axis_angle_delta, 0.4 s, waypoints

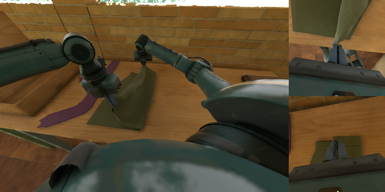R 652 -357 121, 47 -31 -83, -53 -85 1, 8. L 362 -53 175, -11 -14 -98, -60 -78 17, 3. Base. Head -30 48. Camera 97 -40 476, 58 -34 -74, -50 -87 0

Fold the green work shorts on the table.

right position: 1.6 2.0 -1.8; rotation: -0.55 -0.83 -0.05 0.3; gripper: 0.7
left position: 2.6 3.8 -3.7; rotation: -0.78 0.62 0.06 6.5; gripper: 0.0
